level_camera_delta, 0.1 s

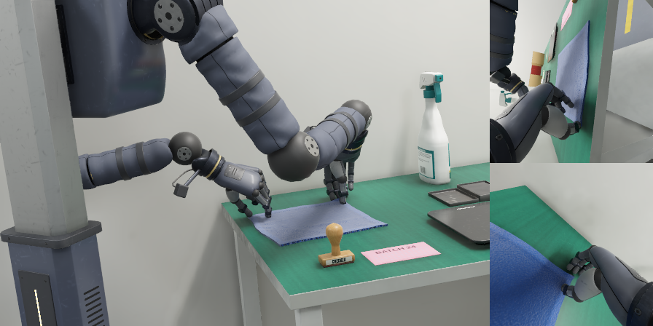R 169 493 1775, 1 100 -5, -27 5 96, 31, tips 15 24 125, 21 69 125, 4 70 126, -13 70 121, -27 72 109. L -21 493 1708, 27 85 46, -89 4 45, 19, tips 14 -24 124, 15 -71 126, 6 -44 74, -10 -40 66, -22 -39 60. Camera 508, -2 22 98, 99 10 0

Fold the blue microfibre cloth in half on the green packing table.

R500503500500500500497t500504499i500498500m500498500r500498500l500498500 L501501500500500500496t502496500i500504499m500500500r500500500l500500500
